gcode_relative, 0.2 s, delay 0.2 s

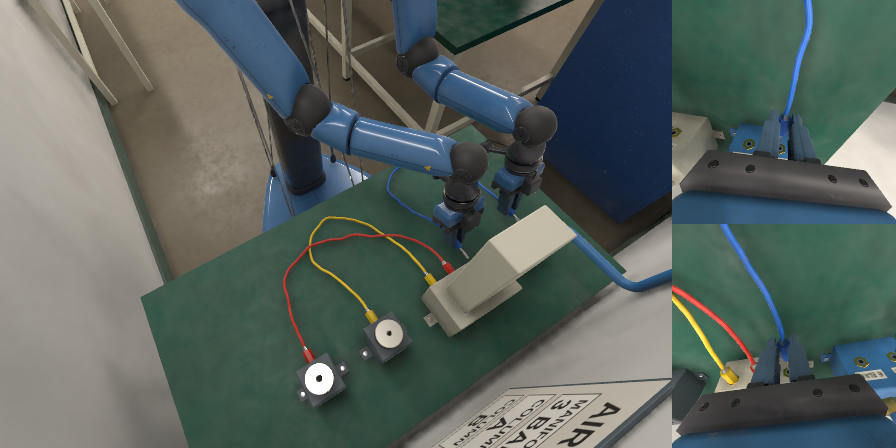R 564 90 53, 26 0 -97, -1 100 0, 17. L 563 254 53, 26 0 -97, -1 100 0, 17. Base. Camera 719 -290 767, -41 21 -89, 51 86 -3

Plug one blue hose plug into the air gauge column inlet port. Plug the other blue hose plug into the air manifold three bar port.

T1 G91 G1 X7.1 Y-0.3 Z0.7 A0.0 B0.0 C0.0 S0.0
T2 G91 G1 X7.8 Y-0.1 Z-0.5 A0.0 B0.0 C0.0 S0.0
